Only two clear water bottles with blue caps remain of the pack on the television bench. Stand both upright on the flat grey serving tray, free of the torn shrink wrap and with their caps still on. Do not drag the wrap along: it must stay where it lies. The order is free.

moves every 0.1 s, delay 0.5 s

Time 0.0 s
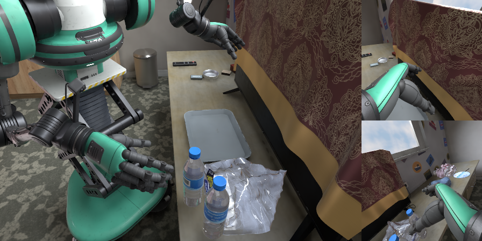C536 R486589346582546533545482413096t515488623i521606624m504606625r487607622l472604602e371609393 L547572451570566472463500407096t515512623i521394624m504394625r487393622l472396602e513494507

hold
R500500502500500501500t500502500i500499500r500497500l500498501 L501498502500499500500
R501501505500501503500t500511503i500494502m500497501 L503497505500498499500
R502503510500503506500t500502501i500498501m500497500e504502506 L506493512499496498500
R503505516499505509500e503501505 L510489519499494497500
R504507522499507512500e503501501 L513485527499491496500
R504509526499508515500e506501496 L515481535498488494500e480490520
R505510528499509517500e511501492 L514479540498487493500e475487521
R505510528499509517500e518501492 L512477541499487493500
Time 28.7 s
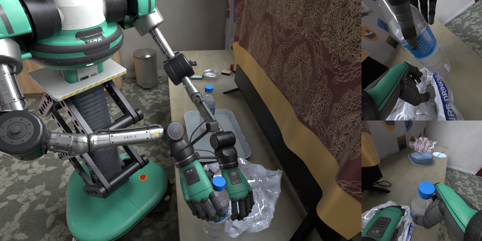C536 R524638352548587506512500401055t515513624i521583625m504583625r487576621l473578609e415583354 L537668364504599486471514595032t515479625i521431626m504432625r488432622l472433609e498596466

Lt500494500i500507500m500505500r500505500l501505500
Lt500494500i500508499m500505500r500505500l500505500
Lt499494500i500508499m500506500r500505500l500505500
Lt499493500i500508499m500506500r500505500l500505500
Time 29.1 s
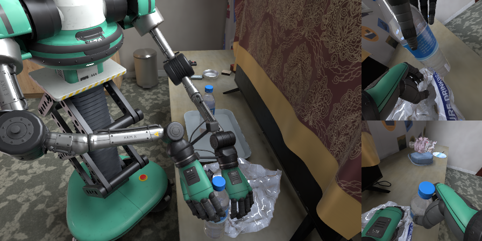C536 R524638352548587506513500401055t515513624i521583625m504583625r487576621l473578609e415583354 L537668364504599486471514595019t515472625i521438626m504438626r488438622l472440609e498596466

Lt499493500i500507499m500506500r500505500l500505500
Lt500492499i500507498m500506499r500505500
Lt500490499m500506500r500506500
Lt501489497i499507498m500502499
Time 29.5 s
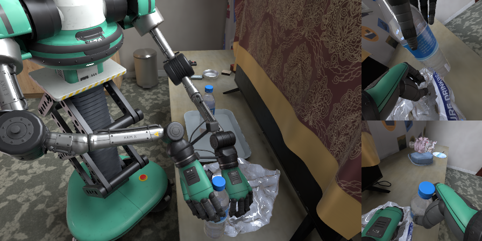C536 R524638352548587506513500401055t515513624i521583625m504583625r487576621l473578609e415583354 L537668364504599486471514595006t516466625i521446626m504445626r488444622l472446609e498596466

Lt502473489i498515494m500506496
Lt505459479i497523489m501511493
Lt506455474i496527486m501513492
Lm501513493
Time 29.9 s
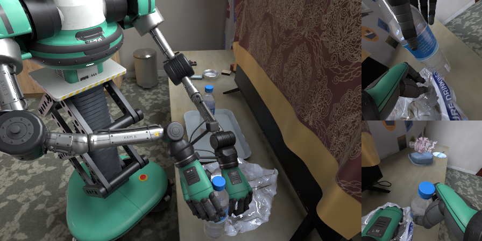C536 R524638352548587507513500401055t515513624i521583625m504583625r487576621l473578609e415583354 L537668364504599486471514594000t515463626i522448626m504450626r488450622l472451609e498596466

hold
Lt505456475
hold
hold
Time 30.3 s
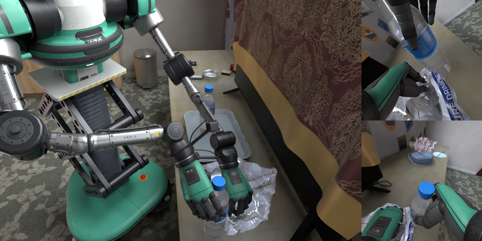C536 R524638352548587507513500401055t515513624i521583625m504583625r487576621l473578609e415583354 L537668364504599486471514594000t515461626i522448626m505450626r488452622l472451609e498596466

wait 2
R499503499 L501498502
R499505499 L502496503
L503495504
L504494504
L504494504
L504495503
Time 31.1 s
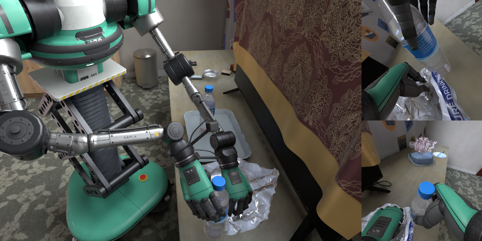C536 R524638352548587507513500401055t515513624i521583625m504583625r487576621l473578609e415583354 L537668364504599486471514595000t516461626i522448626m505450626r488453622l472451609e498596467

hold
L502499502
hold
hold
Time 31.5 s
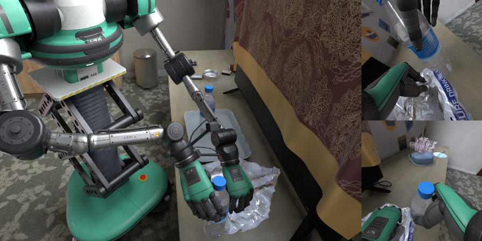C536 R524638353549587507513500401055t515513624i521583625m504583625r487576621l473578609e415583354 L539666366504599486471514594000t516461626i522448626m505450626r488453622l472451609e499596469

hold
hold
hold
L502500502
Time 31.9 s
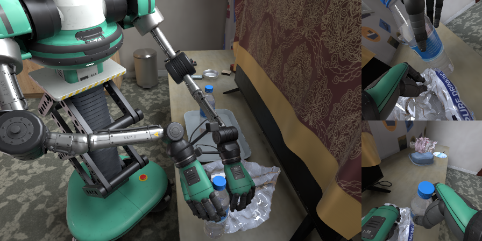C536 R524638353549587507513500401055t515513624i521583625m504583625r487576621l473578609e415583354 L539665366504599486471514594000t516461626i522448626m505450626r488453622l472451609e499596469

L503500503
L504500504
L504500505i496527486
L504500505
L504500505
L504500504
L504500504
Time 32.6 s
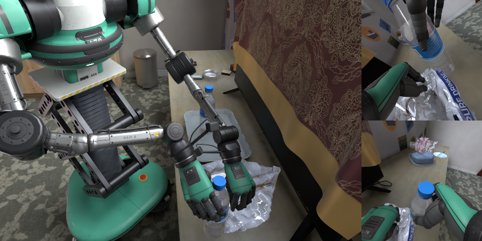C536 R524638353549587507513500401055t514513624i522582625m504583625r487576621l473578609e415583354 L540665367504599486470514594000t516461626i522447626m505450626r488453622l472451609e499596470

hold
hold
Rt503542488r501497500
hold
